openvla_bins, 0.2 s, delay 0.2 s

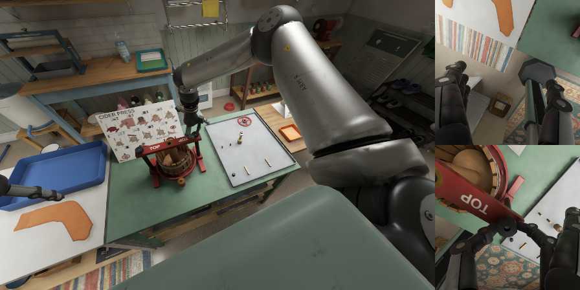R -114 -59 732, -2 60 80, 49 -69 53, 27, tips 0 -24 144, 23 94 136, 0 21 145, -23 92 138. L -481 162 341, -18 70 69, 77 -34 54, 126, tips 0 76 145, 23 -74 147, 0 -74 147, -23 -74 147. Base. Head -24 52. Camera 1594, 1 -61 -79

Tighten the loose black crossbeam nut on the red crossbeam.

128 128 129 127 182 198 24 128 128 128 128 124 130 128 128 128 128 124 129 128 128 128 128 128 128 255 128 128 128 128 128 128 128 128 128 128 128 128 128 128 128 128 128
